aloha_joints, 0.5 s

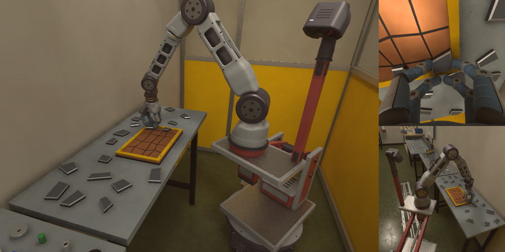R joints 63 31 118 -23 27 23, 493 -473 37, -11 -18 -98, 42 -90 12, 35, tips 19 -24 146, 18 27 146, -18 10 142, -18 -8 142. Torso joints 361. Base. Camera 1051 477 546, -59 -68 -43, -76 65 2
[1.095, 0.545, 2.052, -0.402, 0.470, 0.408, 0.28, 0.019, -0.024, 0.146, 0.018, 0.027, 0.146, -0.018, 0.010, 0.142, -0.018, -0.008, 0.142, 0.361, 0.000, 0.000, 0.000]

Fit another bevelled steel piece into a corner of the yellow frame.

[1.093, 0.551, 2.052, -0.414, 0.467, 0.421, 0.34, 0.018, -0.029, 0.146, 0.018, 0.031, 0.146, -0.018, 0.014, 0.142, -0.018, -0.013, 0.142, 0.361, 0.000, 0.000, 0.000]
